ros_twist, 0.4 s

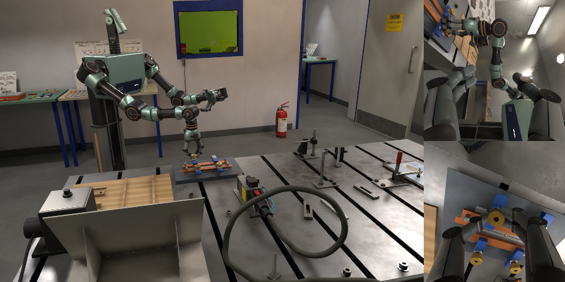R 630 -121 73, -1 0 -100, 46 89 0, 19, tips 0 -17 145, 12 19 146, -12 19 146. L 546 144 295, -6 -100 -4, -7 -3 100, 64, tips 0 41 146, 12 -40 147, -12 -40 147. Base. Camera 1455 -1427 707, -45 83 -34, 88 47 -4

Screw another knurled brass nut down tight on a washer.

right_twist: {linear: {x: -0.002, y: 0.003, z: 0.000}, angular: {x: -0.01, y: 0.01, z: -2.10}}
right_gripper: {position: 0.005}
right_thumb: {thumb_x: 0.000, thumb_y: 0.000, thumb_z: 0.000}
right_index: {index_x: 0.000, index_y: 0.000, index_z: 0.000}
right_middle: {middle_x: 0.000, middle_y: 0.000, middle_z: 0.000}
left_twist: {linear: {x: 0.000, y: 0.000, z: 0.000}, angular: {x: 0.00, y: 0.00, z: 0.00}}
left_gripper: {position: 0.064}
left_thumb: {thumb_x: 0.000, thumb_y: 0.000, thumb_z: 0.000}
left_index: {index_x: 0.000, index_y: 0.000, index_z: 0.000}
left_middle: {middle_x: 0.000, middle_y: 0.000, middle_z: 0.000}
cmd_vel: {linear: {x: 0.000, y: 0.000}, angular: {z: 0.000}}
